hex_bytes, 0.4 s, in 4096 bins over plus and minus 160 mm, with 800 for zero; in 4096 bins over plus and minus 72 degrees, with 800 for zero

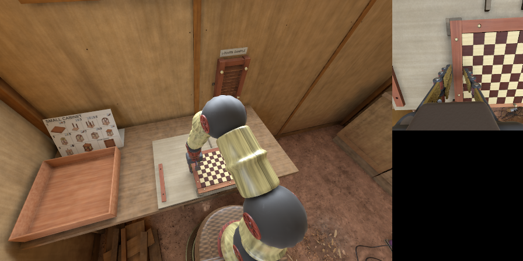R -8 910 423, 0 100 0, 97 0 25, 33. Base. Camera 969, 0 77 63, 100 0 0

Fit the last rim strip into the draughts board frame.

8017FD7E3800800800BF7800800800
